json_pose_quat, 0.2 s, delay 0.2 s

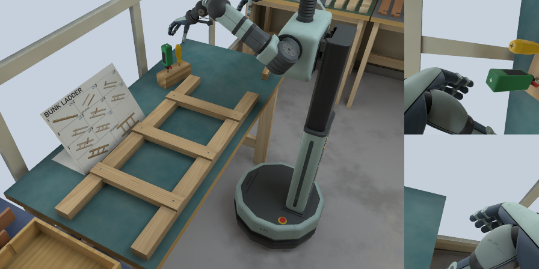R 504 -480 237, 19 42 -89, 91 -42 0, 78, tips 12 -6 104, 18 84 105, 3 84 106, -10 85 103. L 618 65 297, 22 41 -89, -92 39 -5, 78, tips 12 6 105, 18 -85 106, 3 -84 105, -10 -80 102. Base. Camera -225 1417 1102, 35 -66 -67, -89 -46 0
{"right": {"position": [0.504, -0.480, 0.237], "rotation": [0.128, -0.818, -0.523, -0.201], "gripper": 0.078, "thumb": [0.012, -0.006, 0.104], "index": [0.018, 0.084, 0.105], "middle": [0.003, 0.084, 0.106], "ring": [-0.010, 0.085, 0.103]}, "left": {"position": [0.618, 0.065, 0.297], "rotation": [0.213, -0.542, 0.806, 0.110], "gripper": 0.078, "thumb": [0.012, 0.006, 0.105], "index": [0.018, -0.085, 0.106], "middle": [0.003, -0.084, 0.105], "ring": [-0.010, -0.080, 0.102]}, "base": [0.000, 0.000, 0.000]}

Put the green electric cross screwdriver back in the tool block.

{"right": {"position": [0.505, -0.481, 0.235], "rotation": [0.128, -0.819, -0.523, -0.200], "thumb": [0.012, -0.007, 0.104], "ring": [-0.011, 0.085, 0.103]}, "left": {"position": [0.615, 0.066, 0.296], "rotation": [0.211, -0.543, 0.805, 0.113], "index": [0.018, -0.084, 0.106], "middle": [0.003, -0.083, 0.106]}}
